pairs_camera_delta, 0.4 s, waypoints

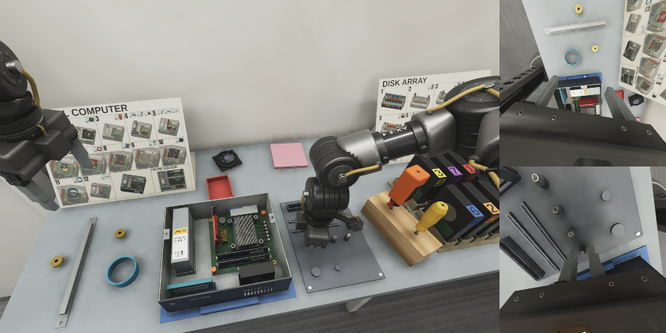R 156 198 657, 0 68 73, -9 73 -68, 20. L -330 28 445, 0 68 73, 18 -72 67, 87. Base. Head -3 47. Camera 651, 0 -68 -73

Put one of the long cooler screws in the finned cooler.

R: position x=+0 y=+0 z=+0 rotation rx=+0.1 ry=+0.0 rz=+0.0 grip=-14 | L: position x=+0 y=+0 z=+0 | base forward=+0 left=+0 turn_left=+0.0 | head pan=+0.2 tilt=+0.1
